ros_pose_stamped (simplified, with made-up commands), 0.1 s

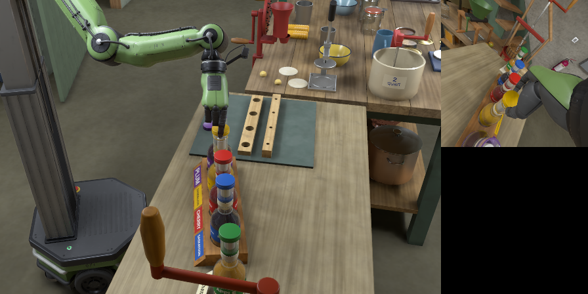R 484 -601 254, 0 0 -100, -18 -98 0, 25, tips 16 20 124, 15 75 126, 6 45 63, -10 42 57. Base. Camera 306 -1609 941, 14 79 -59, 98 -18 -1
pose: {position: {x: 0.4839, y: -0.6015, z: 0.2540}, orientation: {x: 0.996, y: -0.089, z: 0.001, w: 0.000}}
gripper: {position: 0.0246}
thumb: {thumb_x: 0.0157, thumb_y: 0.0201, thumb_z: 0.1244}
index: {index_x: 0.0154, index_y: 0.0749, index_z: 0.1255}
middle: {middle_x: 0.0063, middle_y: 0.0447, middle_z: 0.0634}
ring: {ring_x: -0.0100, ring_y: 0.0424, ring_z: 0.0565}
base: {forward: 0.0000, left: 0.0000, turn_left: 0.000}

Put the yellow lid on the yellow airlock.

pose: {position: {x: 0.4842, y: -0.6008, z: 0.2487}, orientation: {x: 0.996, y: -0.085, z: 0.001, w: 0.000}}
gripper: {position: 0.0095}
thumb: {thumb_x: 0.0170, thumb_y: 0.0351, thumb_z: 0.1214}
index: {index_x: 0.0170, index_y: 0.0592, index_z: 0.1226}
middle: {middle_x: 0.0063, middle_y: 0.0447, middle_z: 0.0633}
